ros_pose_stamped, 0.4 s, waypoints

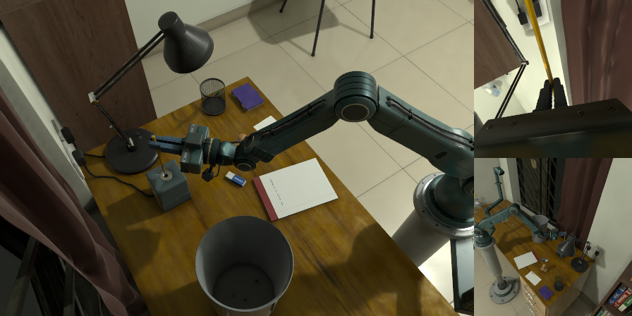R 727 55 276, 99 7 8, -7 100 0, 6. Camera 408 550 1064, 13 -53 -84, -98 -22 -1
pose: {position: {x: 0.7270, y: 0.0550, z: 0.2759}, orientation: {x: -0.025, y: 0.677, z: 0.027, w: 0.735}}
gripper: {position: 0.0059}

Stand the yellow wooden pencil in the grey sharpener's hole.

pose: {position: {x: 0.7267, y: 0.0542, z: 0.2706}, orientation: {x: -0.025, y: 0.678, z: 0.028, w: 0.734}}
gripper: {position: 0.0000}
